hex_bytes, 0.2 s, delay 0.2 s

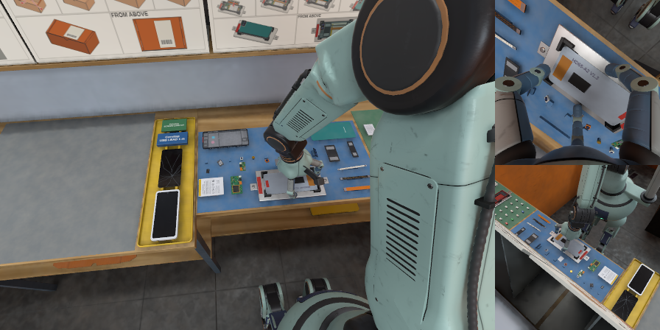R 160 631 348, 31 95 6, -94 31 -14, 93, tips 0 -54 146, 47 27 147, -47 27 147. Base. Camera 1488, 0 85 53, 100 0 0

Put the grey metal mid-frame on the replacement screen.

8097C67A36B18318045848008008007F27F27FE800800800800800800
